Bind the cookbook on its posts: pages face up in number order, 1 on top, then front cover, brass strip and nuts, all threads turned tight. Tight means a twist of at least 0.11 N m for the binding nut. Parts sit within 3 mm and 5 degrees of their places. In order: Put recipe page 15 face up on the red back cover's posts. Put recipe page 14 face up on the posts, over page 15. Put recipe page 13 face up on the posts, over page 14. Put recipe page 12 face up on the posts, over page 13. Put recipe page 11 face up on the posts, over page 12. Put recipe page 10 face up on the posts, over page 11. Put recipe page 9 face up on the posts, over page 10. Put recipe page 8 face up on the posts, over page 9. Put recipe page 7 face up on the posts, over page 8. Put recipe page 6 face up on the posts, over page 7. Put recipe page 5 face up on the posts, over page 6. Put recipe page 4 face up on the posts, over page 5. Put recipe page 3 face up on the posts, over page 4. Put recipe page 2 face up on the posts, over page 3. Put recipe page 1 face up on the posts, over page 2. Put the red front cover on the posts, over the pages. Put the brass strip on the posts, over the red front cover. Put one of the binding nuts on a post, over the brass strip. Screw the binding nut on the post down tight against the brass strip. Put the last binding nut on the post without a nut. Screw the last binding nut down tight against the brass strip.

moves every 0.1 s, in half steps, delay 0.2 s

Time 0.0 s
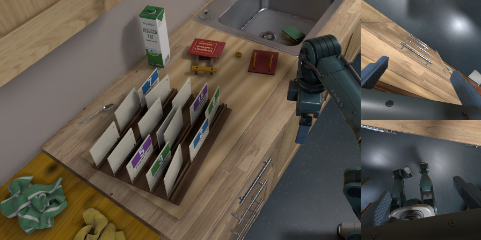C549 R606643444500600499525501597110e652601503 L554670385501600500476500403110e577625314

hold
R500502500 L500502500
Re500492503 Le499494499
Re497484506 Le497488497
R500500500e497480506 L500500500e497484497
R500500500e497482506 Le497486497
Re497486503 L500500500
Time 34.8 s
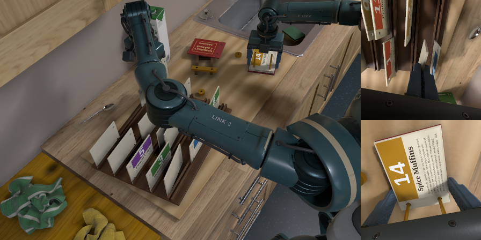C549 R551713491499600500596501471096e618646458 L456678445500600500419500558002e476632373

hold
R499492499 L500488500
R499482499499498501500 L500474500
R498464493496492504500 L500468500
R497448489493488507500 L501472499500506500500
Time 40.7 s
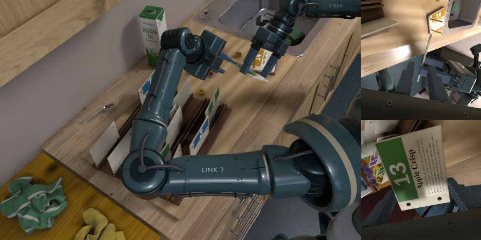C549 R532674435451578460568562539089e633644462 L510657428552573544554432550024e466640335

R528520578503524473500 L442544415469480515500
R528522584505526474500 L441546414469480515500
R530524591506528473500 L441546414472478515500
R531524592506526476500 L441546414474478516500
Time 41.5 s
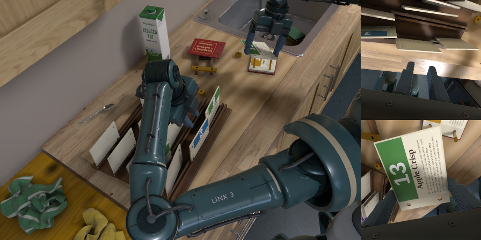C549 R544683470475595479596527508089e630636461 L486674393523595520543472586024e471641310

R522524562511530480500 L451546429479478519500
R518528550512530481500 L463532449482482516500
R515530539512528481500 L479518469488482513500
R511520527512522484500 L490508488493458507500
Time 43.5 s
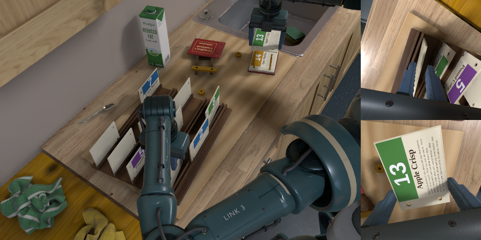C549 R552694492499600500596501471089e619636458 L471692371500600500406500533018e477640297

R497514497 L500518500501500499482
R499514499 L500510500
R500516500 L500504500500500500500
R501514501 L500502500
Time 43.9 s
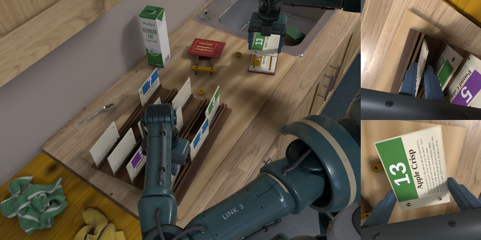C549 R551697491499600500596501471089e619638458 L471697371500600500406500534010e477641296

R501512501
hold
hold
hold
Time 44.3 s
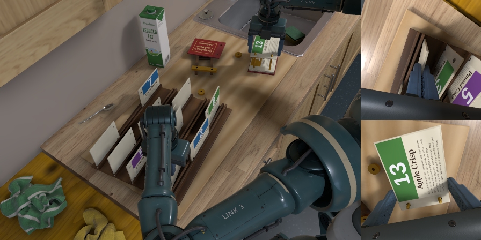C549 R551700491499600500596501471089e619639458 L471697371500600500406500534002e477641296

hold
R497510500 L500496500
R497520500 L500488500
R500528500 L500472500
R500532500 L500460500
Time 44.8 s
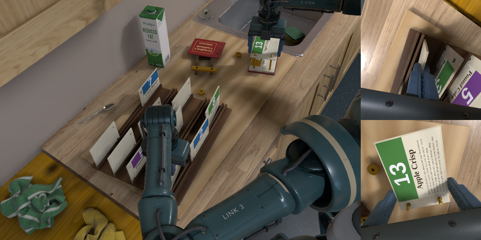C549 R551701491499600500596501471089e619640458 L471697371500600500406500533002e477641296

R500536500 L500448500
R500536500 L500442500
R500530500 L500446500
R500522500500500500512 L501454499
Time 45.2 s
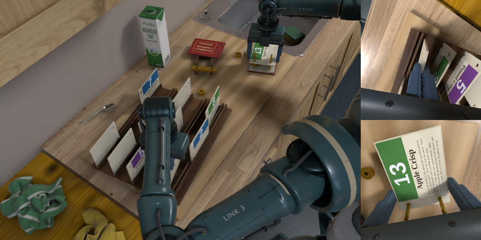C549 R551707491499600500596501471089e619643458 L471689371500600500406500534002e477641297

R500512500 L500468500
L500482500
L500492500
hold
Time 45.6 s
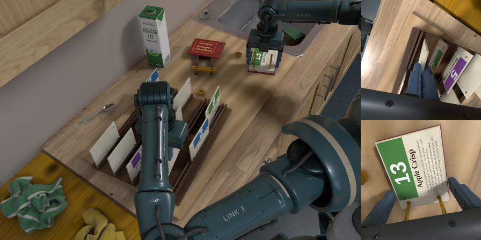C549 R551712491499600500596501471098e618646458 L471679371500600500406500534002e476641298

hold
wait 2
R500492500 L500488500
R500482500 L500476500
R499462499 L500472500
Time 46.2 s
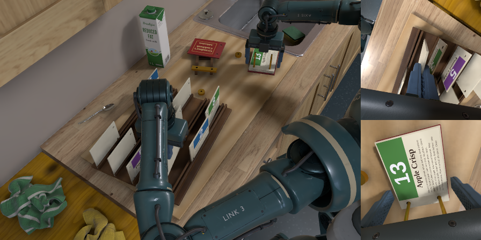C549 R551713491499600500596501471101e618646458 L471678371500600500406500534002e476641298

R499446499499498501500 L500474500500506500500
R497432494496492504500e509462503 L500484500500536500500
R494432486493486510500e517462505 L500494500499570501500
R491438478489480514500 L500500500499592501500
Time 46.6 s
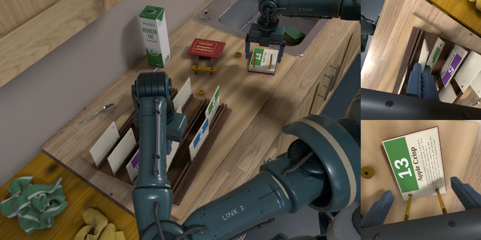C549 R551705491499600500596501471101e619642458 L471672371500600500406500535002e475641300

R488452472488478516500 L500500500500604500500e497504500
R485466466489478517500 L500500500500606500500
R482476458489476520500 L500500500500604500500
R480480451489478520500 L500500500499598501500
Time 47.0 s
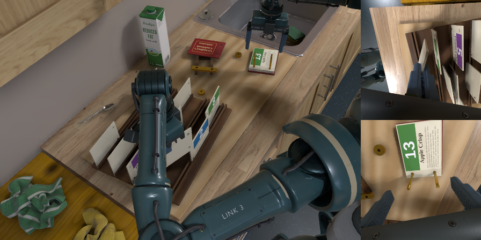C549 R549691485488599491598511486101e624636460 L471671371500600500456500590002e475641300

R477478446491478519500 L501500501500586500500
R474474437492478520500 L507500510503554497500
R473472433491478521500 L515498522507524496500
R472470430491478521500 L528496546511516491500
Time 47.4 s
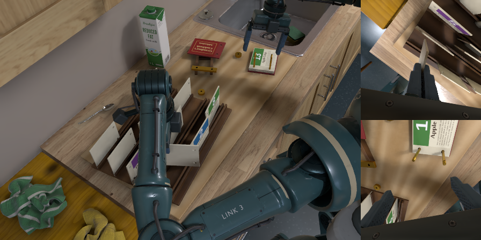C549 R545686476477596482597523500101e628637461 L471672371500600500517500599002e475641300

R472470430494478521500 L543496568515520484500
R472470430495478523500 L552496582518524481500
R471468429495480523500 L559494589519524482500
R471468432494480524500 L564492593522524482500e482496560
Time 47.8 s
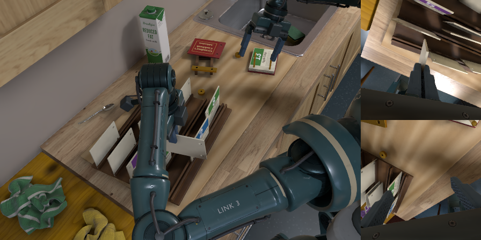C549 R538679459465589471590541516101e631639461 L478671383510599508535488593002e471641309

R474472434494480524500 L562492594524524484500e486494558
R477474443496482524500 L561494593525524485500e488496560
R479478447498482526500 L561492593525524485500e489500561
R476484450497482527500 L559490594528524485500e492500564
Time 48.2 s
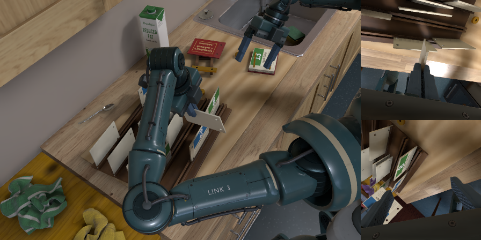C549 R532673445456581463579555526101e631641461 L490670401523595519548471583002e468640320

R473490453497482527500 L559492592528522485500
R475496460498484526500 L555494585528520488500
R481496468501486525500 L548492575525518491500
R489494479499488521500 L534494554520514494500
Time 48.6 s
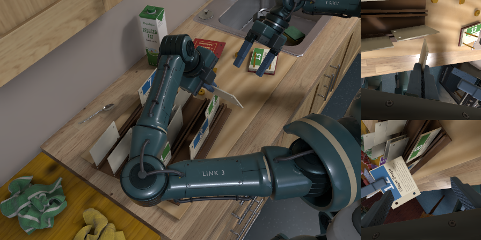C549 R526669433445570454560571536101e630648461 L505668424540586533558449564002e466641337

R495496490499492513500 L519496532513508495500
R498498496500496506500 L509498514
R499498499
hold
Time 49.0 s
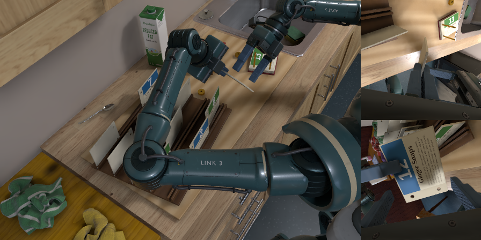C549 R524668429440562449548578540101e630651461 L511667434547579539560439552002e466642342

hold
R497506500503498503500
R494512497503496506500
R493518496503496506500
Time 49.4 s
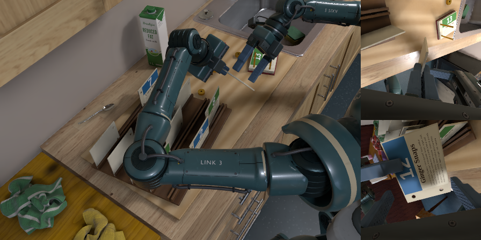C549 R524668429440562449546579541101e630652461 L512667434547579540560439551002e466642343

R490518496504496504500
R490514496
R493510496501500501483
R496506496
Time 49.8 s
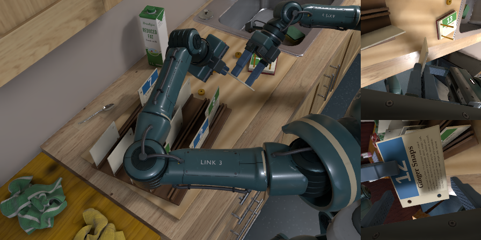C549 R522672428439561449543579544101e629654460 L512667434547579540560439551002e466642343

hold
hold
hold
hold
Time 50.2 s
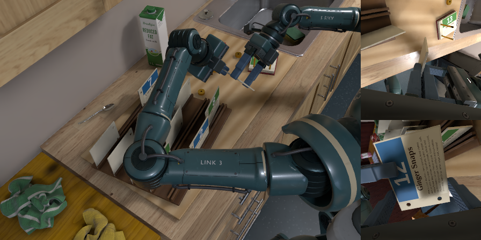C549 R521673428439561450542579544089e628654460 L512667434547579540560439551002e466642343

R500500500500500500493
R500500500500500500504
hold
hold
L500500500500500500511
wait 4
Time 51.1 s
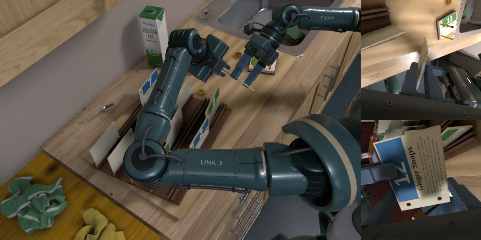C549 R521673428439561449542579544089e628654460 L512667434547579540560439551013e466642343

hold
R502502504501502493500 L494490495500500500511
R505504510500508486500 L486478489
R509506520499514477500 L473466480499498501500
R515510528499516472500 L462460470492496503500
R520510538501518470500 L452478463485490508500
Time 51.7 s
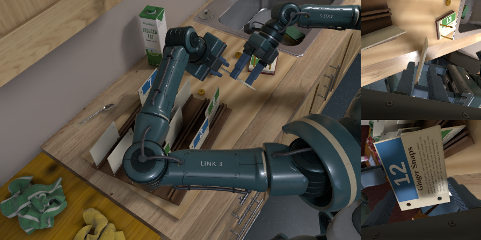C549 R522673429442565452550576542089e628653460 L509664432546579540560439551024e466642342

R523512549501520470500 L442504462478484512500
R527516561503522470500 L432530458472482515500e501490482
R532516568503522470500 L424546456471480516500e501494479
R536518578503524470500e507470501 L416554452472478518500e501504473
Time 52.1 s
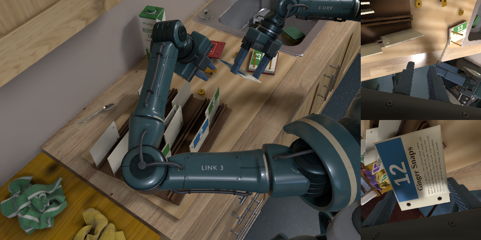C549 R526676438451578460571562533089e627646461 L498661424538587533559450564024e466640338

R538520582503524473500e507472501 L414558452474478519500e501506473
R539520587505524474500 L412560450474478519500
R541518588508524474500 L416560452477476519500
R539520587508526474500 L427556458478476520500
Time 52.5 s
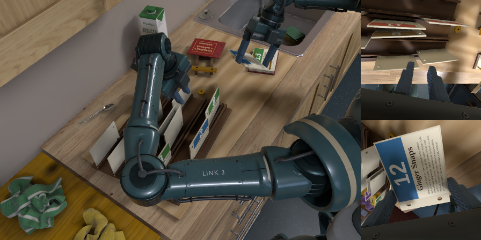C549 R535680456463588469588544520089e629640461 L479673413521596518552473581024e466640332

R539518584508526474500 L440550465478478520500
R538518580509526476500 L457534476484482517500
R533516573511526477500 L474518484488480513487
R529518563511526477500 L488506492493456507500
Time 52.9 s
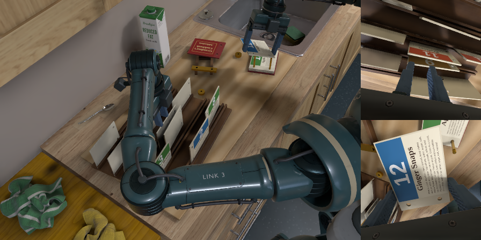C549 R544685477478596482597523501089e627636460 L464685404504600503538496592024e466642329

R526520554512528478500 L496502499497428503500
R521526545514528480500 L499500501500408500500
R517526535514526480500 L501500501501398499500
R512518522511522486500e484500493 L501500501501392499500e500494497
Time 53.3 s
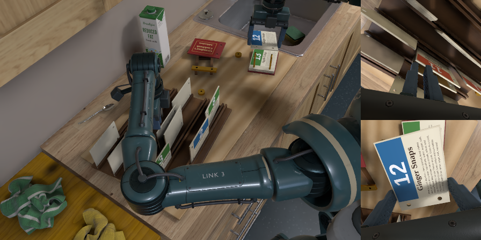C549 R550689488489599492598509485089e623635459 L462686403500600500500500600011e466642329

R507506513508516491500e489496498 L500500500500394500500
R504500507504508496500 L500498500500402500500
L501500499500416500500
L500500500500452500500
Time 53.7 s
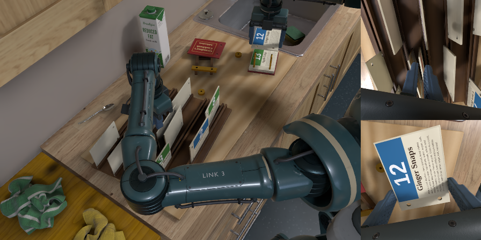C549 R552692493499600500596501470089e619635458 L462686403500600500428500569011e466641329

L500500500500484500500
hold
hold
R498508496 L502510507500498500500
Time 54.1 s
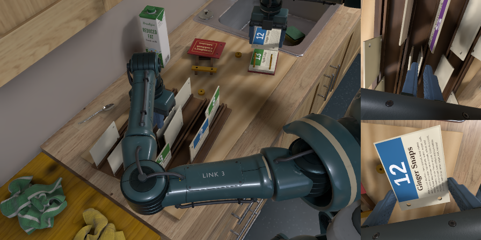C549 R552692493499600500595501470089e619635458 L462686403500600500410500544011e466641329

R497514492501500499500 L502522513
R495516490 L503534514
R495514490 L502540510
R498514493499500499500 L500534506501498499500
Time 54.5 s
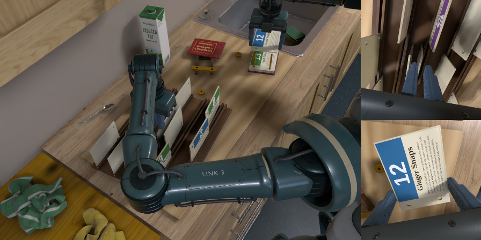C549 R552694492499600501595501470089e619635458 L462689405500600500410500543011e466642330

R500516497 L500524503500498500489
R500516500 L500512500500500500500
R500514500 L500504500
R500514500
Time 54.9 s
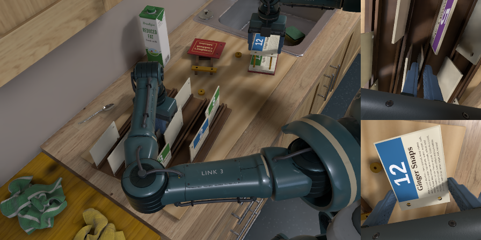C549 R551697491500600500595500470089e619637458 L463696406500600500410500543003e466644331

R500512500 L500502500
hold
R500502500
hold
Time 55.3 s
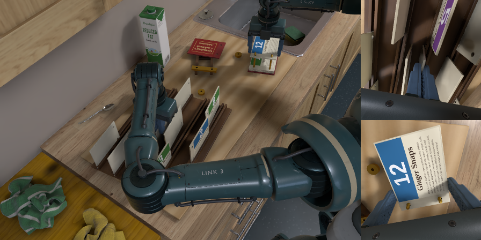C549 R551700491500600500595500470089e619638458 L463696406500600500410500543002e466644331

hold
R499508501 L500494500
R499518501 L500486500
R499526501501500501500 L500472500
R500530500 L500460500
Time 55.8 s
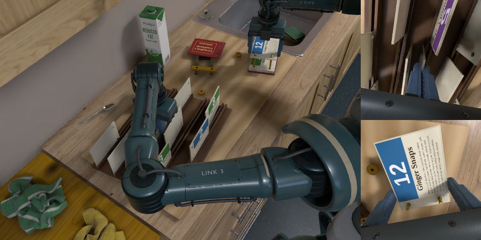C549 R551701491500600500595500470089e619639458 L463696406500600500410500543002e466644331

R500534500 L500448500
R500532500 L500442500
R500526500 L500444500
R500520500500500500512 L500454500
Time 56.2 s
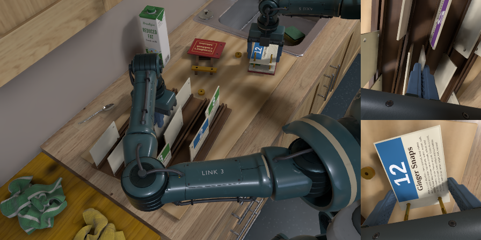C549 R551707491499600501595501470089e618642458 L463687406500600500410500543002e466642332

R500510500 L500470500
R500504500 L500482500
L500490500
hold
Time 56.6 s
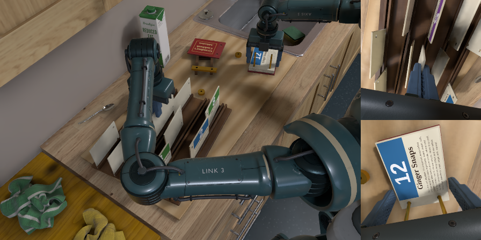C549 R551711491499600501595501470101e618645458 L463677406500600500410500543002e466640333

L500500500
hold
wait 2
R500490500 L500488500
R500478500 L500476500
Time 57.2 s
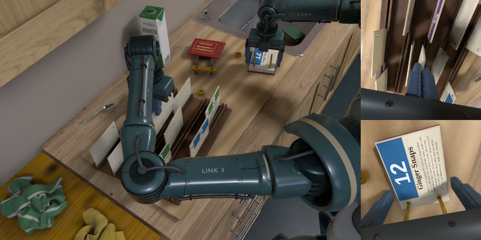C549 R551712491500600501595501470101e618645458 L463676406500600500410500543002e466640333

R499458499499498501500 L500472500e501486501
R498440496497496503500 L500474500500506500500
R494430489493490507500 L500482500500536500500
R488430481490482513500 L500494500499570501500
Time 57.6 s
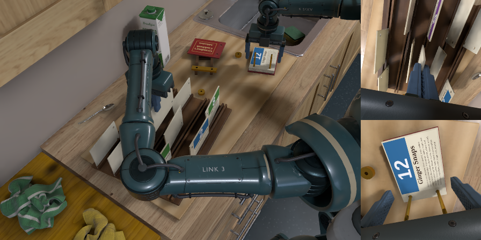C549 R551703491499600500596501472101e619641458 L462671406500600500410500545002e466637334

R484444471488476516500 L500502500499592501500
R480460462488474519500 L500500500500602500500
R476472455489476520500 L500500500500606500500
R472476448489476520500 L500500500500606500500e500496500
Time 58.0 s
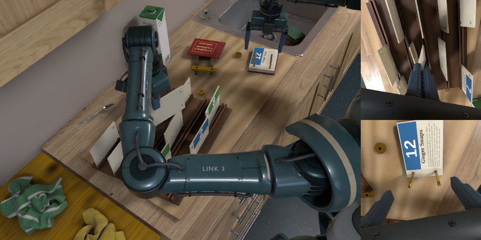C549 R548690484488599491599511487101e623637459 L462670406500600500455500589002e466638335

R467476439488476522500 L500500500500608500500
R464474430489476523500 L500500500501606501500
R461472422491476521500 L500502500501600501500
R459468421492478523500 L501500501500584500500
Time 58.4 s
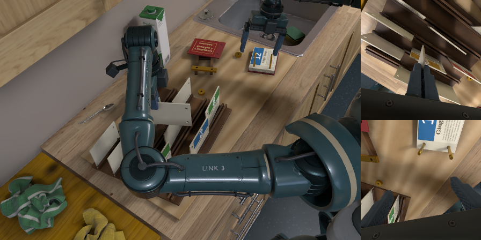C549 R542686473476595481597525502101e626637460 L462670406500600500525500597002e466637335

R457468418494478524500 L509498505504552496500
R458468419494478524500 L520498514510520490500
R458468419494478524500e494504497 L538496524516506483500
R460468423495478526500 L555494538520506475500
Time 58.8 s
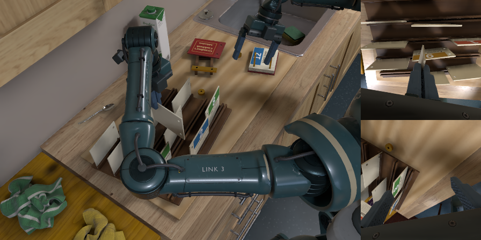C549 R532679455464589471589542517101e626639460 L464670407503600502569496573002e466638335

R464470430495478526500 L571494550523506472500e500500508
R468476437497480527500 L581492560525506474500e499502516
R467480442495480528500 L587488562525506474500e501502517
R467488447497482527500 L587490560525506474500e499508518
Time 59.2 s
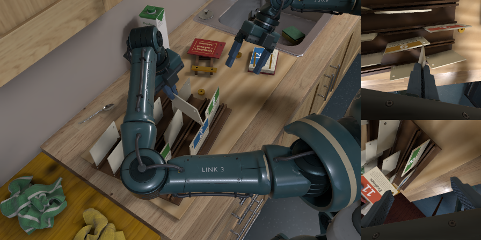C549 R524672439453579461576559529101e624640460 L477669416521596517569473567002e466639335

R469494454498482528500 L577490553525506474500e499514513
R473494464498484528500 L559490542523504475500e500510506
R482496475499488524500 L543492530521504481500
R491496486500492514500 L525494518515502487500
